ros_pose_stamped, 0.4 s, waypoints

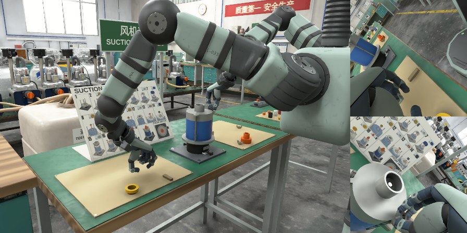R 468 -41 188, 3 -1 -100, 100 -9 3, 8, tips 12 28 104, 20 48 105, 5 50 105, -8 36 47. L 414 351 57, 0 0 -100, 4 100 0, 15, tips 14 -20 90, 14 -59 92, 6 -37 63, -8 -34 55. Base. Camera -164 769 416, 70 -67 -26, -69 -73 1
right_pose: {position: {x: 0.4682, y: -0.0412, z: 0.1880}, orientation: {x: 0.740, y: 0.673, z: 0.009, w: 0.014}}
right_gripper: {position: 0.0080}
right_thumb: {thumb_x: 0.0120, thumb_y: 0.0284, thumb_z: 0.1041}
right_index: {index_x: 0.0205, index_y: 0.0483, index_z: 0.1055}
right_middle: {middle_x: 0.0050, middle_y: 0.0498, middle_z: 0.1047}
right_ring: {ring_x: -0.0083, ring_y: 0.0359, ring_z: 0.0468}
left_pose: {position: {x: 0.4140, y: 0.3511, z: 0.0571}, orientation: {x: 0.019, y: 1.000, z: -0.001, w: 0.002}}
left_gripper: {position: 0.0154}
left_thumb: {thumb_x: 0.0142, thumb_y: -0.0198, thumb_z: 0.0905}
left_index: {index_x: 0.0140, index_y: -0.0590, index_z: 0.0917}
left_middle: {middle_x: 0.0056, middle_y: -0.0366, middle_z: 0.0625}
left_ring: {ring_x: -0.0084, ring_y: -0.0342, ring_z: 0.0550}
base: {forward: 0.0000, left: 0.0000, turn_left: 0.000}

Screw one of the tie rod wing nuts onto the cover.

right_pose: {position: {x: 0.4688, y: -0.0453, z: 0.2078}, orientation: {x: 0.740, y: 0.673, z: 0.008, w: 0.014}}
right_gripper: {position: 0.0136}
right_thumb: {thumb_x: 0.0120, thumb_y: 0.0246, thumb_z: 0.1041}
right_index: {index_x: 0.0203, index_y: 0.0527, index_z: 0.1056}
right_middle: {middle_x: 0.0049, middle_y: 0.0538, middle_z: 0.1048}
right_ring: {ring_x: -0.0083, ring_y: 0.0358, ring_z: 0.0469}
left_pose: {position: {x: 0.4138, y: 0.3513, z: 0.0571}, orientation: {x: 0.019, y: 1.000, z: -0.001, w: 0.002}}
left_gripper: {position: 0.0157}
left_thumb: {thumb_x: 0.0143, thumb_y: -0.0198, thumb_z: 0.0906}
left_index: {index_x: 0.0140, index_y: -0.0593, index_z: 0.0915}
left_middle: {middle_x: 0.0056, middle_y: -0.0366, middle_z: 0.0622}
left_ring: {ring_x: -0.0084, ring_y: -0.0342, ring_z: 0.0551}
base: {forward: 0.0000, left: -0.0001, turn_left: 0.000}
